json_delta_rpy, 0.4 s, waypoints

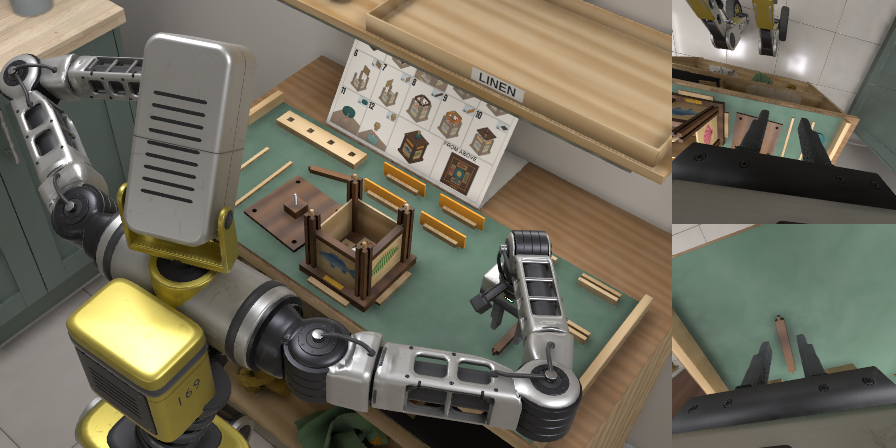R 421 -349 52, 0 1 -100, 12 99 1, 36. L 277 222 211, 0 0 -100, 10 100 0, 42. Base. Camera -451 -618 1235, 55 40 -73, 59 -81 0

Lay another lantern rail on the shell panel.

{"right": {"position": {"x": 6.8, "y": -0.6, "z": -26.5}, "rotation": {"roll": -0.2, "pitch": -0.1, "yaw": -0.1}}, "left": {"position": {"x": 0.2, "y": 0.0, "z": -0.1}}}
